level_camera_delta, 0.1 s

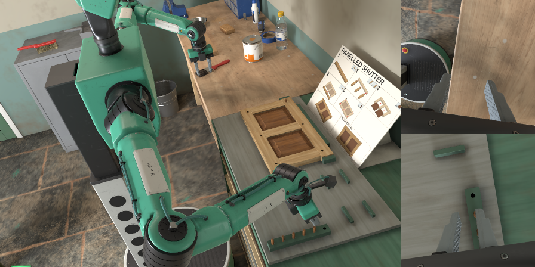R 177 895 621, 33 94 7, 20 0 -98, 22. L -134 841 1482, 0 100 0, 98 -1 20, 50. Base. Camera 1870, -11 64 76, 98 18 0

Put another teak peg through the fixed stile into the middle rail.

R500520487500500500500 L500500500500500500500 B500500500
